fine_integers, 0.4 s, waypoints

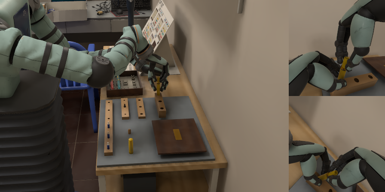R 553 43 109, 0 -1 -100, 100 -1 0, 8, tips 12 26 105, 20 46 105, 6 47 105. L 552 48 66, -1 -82 -57, -100 1 0, 13, tips 12 -26 105, 20 -52 106, 6 -53 105. Base. Camera 391 -1082 661, 8 87 -48, 100 -9 0
55313,4343,10856,22198,22084,-160,790,1236,2591,10455,2039,4613,10524,558,4668,10538,55210,4770,6625,16384,-16472,8496,1303,1221,-2647,10475,1983,-5162,10646,577,-5259,10510,0,0,0

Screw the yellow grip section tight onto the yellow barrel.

55282,4206,10880,9957,29751,-188,1672,1238,2385,10454,2090,5279,10531,558,5363,10543,55213,4767,6615,16386,-16471,8504,1908,1234,-2349,10470,2022,-5575,10594,575,-5495,10510,-1,-3,-1
